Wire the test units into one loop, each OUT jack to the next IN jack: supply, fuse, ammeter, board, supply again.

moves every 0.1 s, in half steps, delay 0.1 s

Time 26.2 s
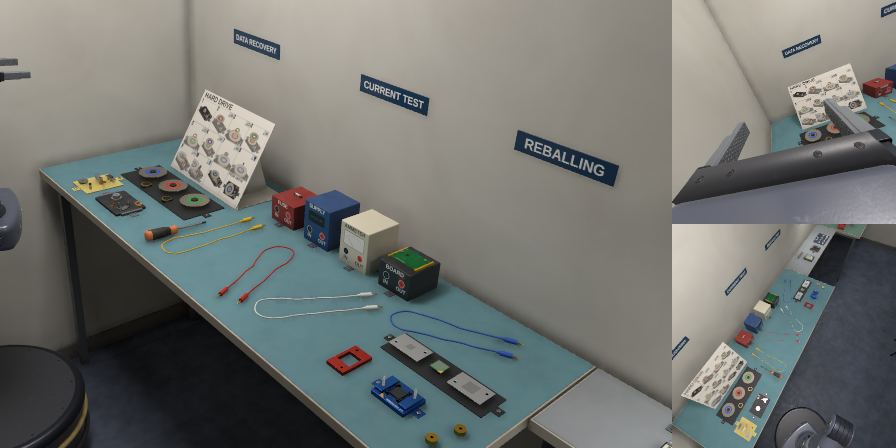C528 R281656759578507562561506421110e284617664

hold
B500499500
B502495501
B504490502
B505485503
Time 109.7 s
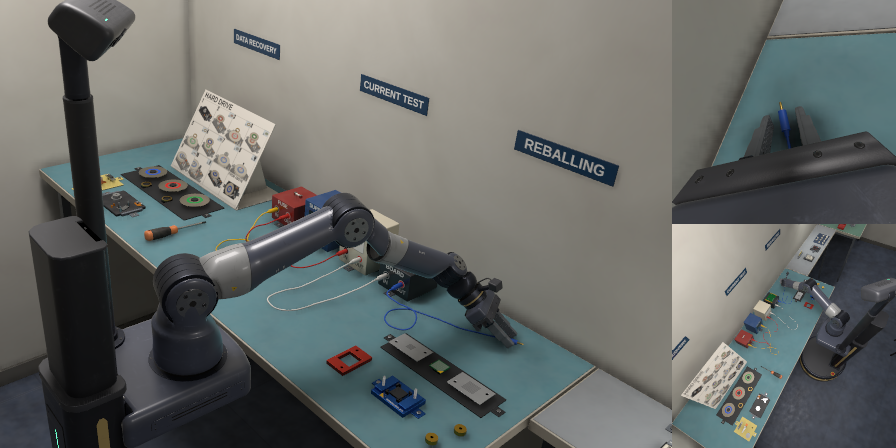C528 R626758594571564471462500408034e519675581

hold
hold
hold
hold
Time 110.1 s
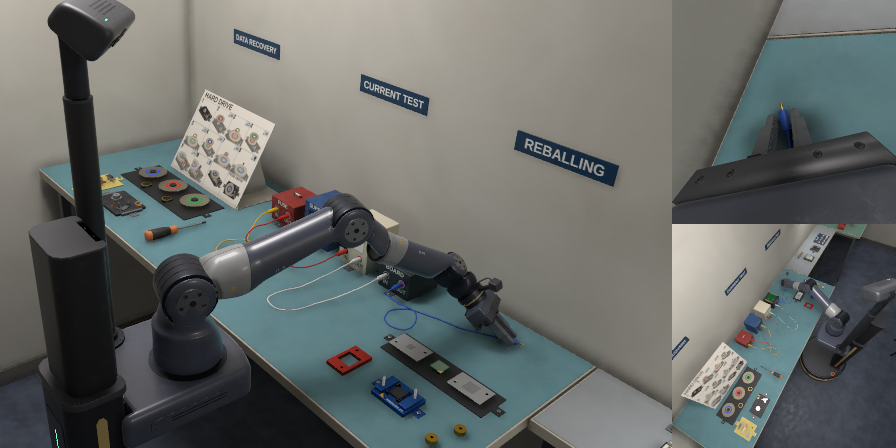C528 R626758594571564470462500408012e519676581

hold
hold
hold
R498474498
R496448500
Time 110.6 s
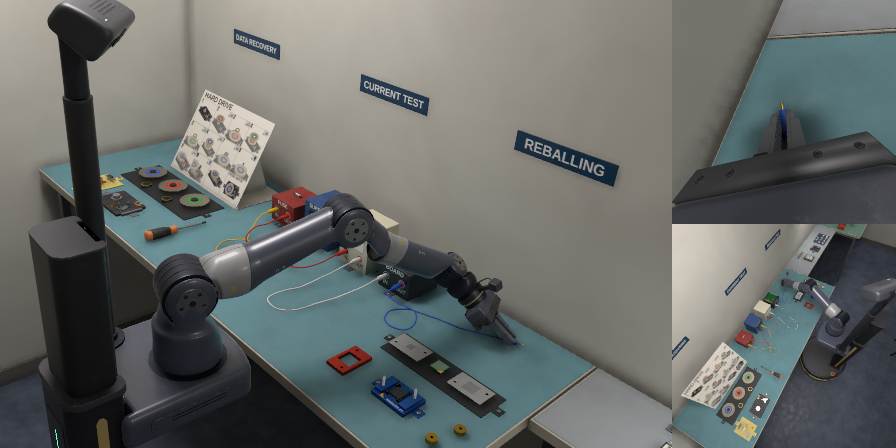C528 R626757594571564471462500408010e519674581

R477432509
R455438522
R428444538500494500500
R405456551500488500500
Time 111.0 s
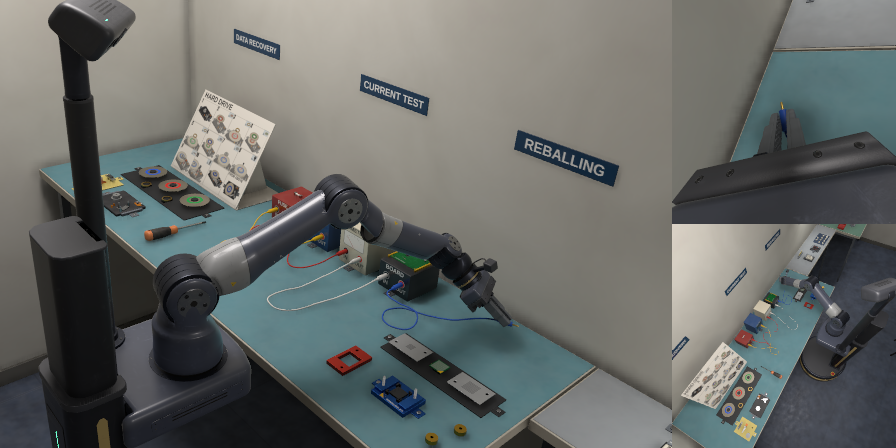C528 R617744599572564472464500407010e512660582

R395462556500482500500
R395466558500478500500
R393468560500476500500
R391470562500474502500
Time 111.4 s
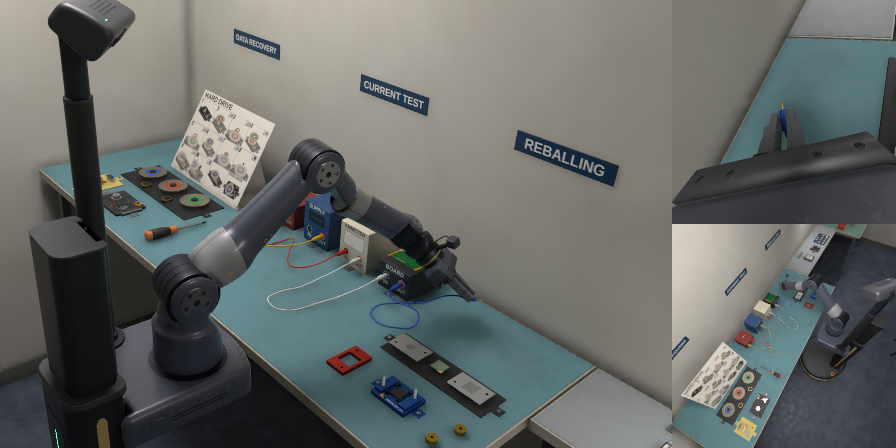C528 R594736612576563484479500402010e498643585

R391474562500474502500
R391478562500472500500
R390482564500470500500
R392484564500470502500
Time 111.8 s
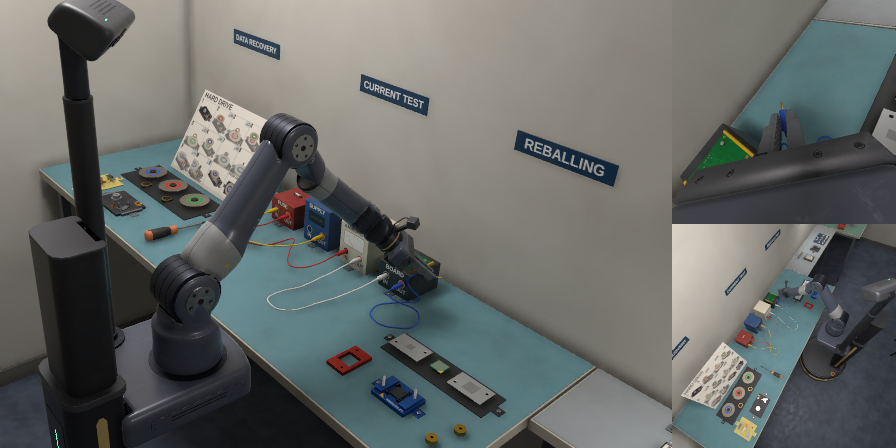C528 R570731625577564499500500400010e483632586

R390488568500470502500
R392492568500470500500
R392496570500468500500
R392498572502468500500
